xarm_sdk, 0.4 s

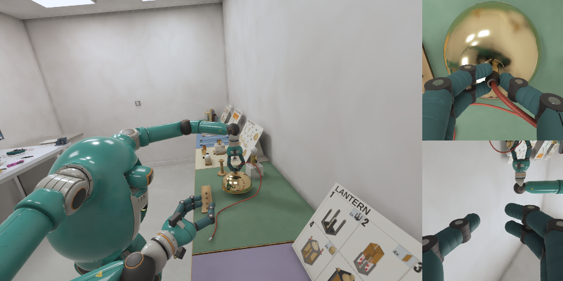R 421 -264 298, 57 82 0, -82 57 1, 28, tips 0 -23 146, 12 22 147, -12 22 147. L 592 241 146, 1 0 -100, 99 -12 1, 6, tips 0 15 145, 12 -8 147, -12 -8 146. Base. Camera 453 -738 643, 1 95 -30, 99 -5 -10
right.set_servo_cartesian([421.3, -263.7, 298.2, 114.0, 89.6, 169.0])
right.set_gripper_position(190)
right.move_thumb(0.0, -23.2, 145.6)
right.move_index(11.5, 22.0, 146.6)
right.move_middle(-11.5, 22.0, 146.6)
left.set_servo_cartesian([592.4, 240.8, 146.1, 179.7, 0.0, 83.2])
left.set_gripper_position(41)
left.move_thumb(0.0, 14.9, 145.3)
left.move_index(11.5, -8.3, 146.6)
left.move_middle(-11.5, -8.2, 146.0)
base.move(0.0, 0.0, 0.0)

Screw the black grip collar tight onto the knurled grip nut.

right.set_servo_cartesian([421.0, -263.6, 298.3, 114.5, 89.6, 169.4])
right.move_thumb(0.0, -23.4, 145.5)
right.move_index(11.5, 22.1, 146.5)
right.move_middle(-11.5, 22.1, 146.6)
left.set_servo_cartesian([592.5, 241.7, 145.8, 179.9, -0.3, 48.6])
left.set_gripper_position(0)
left.move_thumb(0.0, 14.3, 144.7)
left.move_index(11.5, -7.9, 146.1)
left.move_middle(-11.5, -8.2, 145.5)
